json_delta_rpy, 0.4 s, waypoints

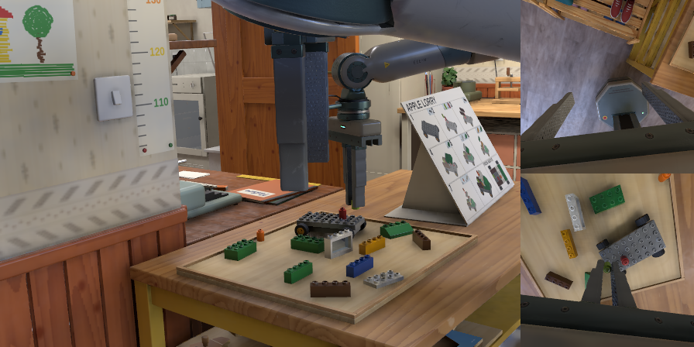R 533 -562 887, 0 0 -100, 61 -79 0, 15. L 515 88 1090, 0 0 -100, 0 -100 0, 128. Base. Camera 404 717 1212, 24 -95 -20, -97 -24 -5

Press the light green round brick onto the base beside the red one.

{"right": {"position": {"x": 1.0, "y": -0.1, "z": -14.4}, "grip": 0.00}, "left": {"position": {"x": -0.3, "y": -0.4, "z": 0.2}, "rotation": {"roll": 0.0, "pitch": -0.1, "yaw": 0.0}}, "base": {"forward": -0.1, "left": -0.1, "turn_left": 0.0}}
